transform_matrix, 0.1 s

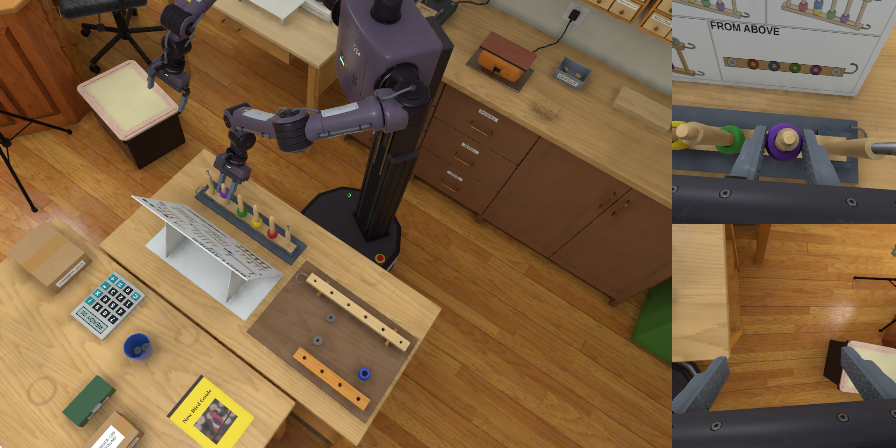R 633 -284 1112, 34 -3 -94, 57 -79 23, 110. L 549 28 958, 44 29 -85, 54 -84 -1, 34. Base. Camera 641 887 2326, -25 -40 -88, -92 38 9
right matrix: 0.746 0.573 0.339 0.633 0.618 -0.786 -0.032 -0.284 0.248 0.234 -0.940 1.112; gripper: 0.110
left matrix: 0.716 0.540 0.442 0.549 0.456 -0.842 0.289 0.028 0.528 -0.006 -0.849 0.958; gripper: 0.034
base: 0.000 0.000 0.000

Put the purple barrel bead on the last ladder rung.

right matrix: 0.746 0.573 0.339 0.633 0.618 -0.785 -0.033 -0.284 0.247 0.235 -0.940 1.111
left matrix: 0.716 0.540 0.443 0.549 0.457 -0.842 0.288 0.028 0.528 -0.003 -0.849 0.924; gripper: 0.001
